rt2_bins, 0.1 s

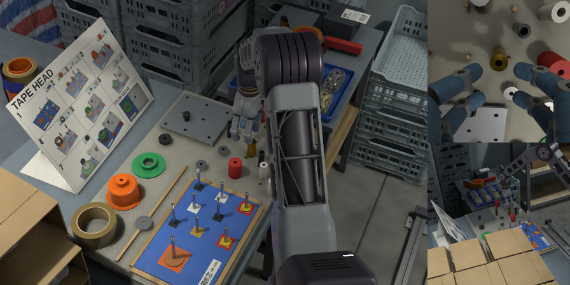R 650 -496 102, 1 0 -100, -10 100 0, 33, tips 18 -25 147, 18 24 146, -18 24 146, -18 -24 147. Base. Camera 232 489 1169, 32 -61 -72, -89 -46 0

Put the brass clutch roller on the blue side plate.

0 128 128 124 128 128 128 188 128 128 128 128 128 128 128 128 128 128 128 128 128 128 128
